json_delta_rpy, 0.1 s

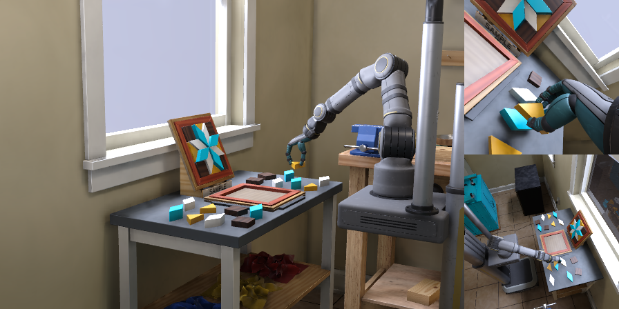R 487 -220 100, 1 0 -100, 99 -13 1, 30, tips 13 17 105, 18 59 106, 4 59 106. Base. Camera -437 1891 527, 49 -86 -17, -87 -49 1

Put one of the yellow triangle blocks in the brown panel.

{"arm": {"position": {"x": -2.2, "y": 22.0, "z": 0.1}, "rotation": {"roll": 0.0, "pitch": 0.0, "yaw": 0.7}, "grip": 0.18}}
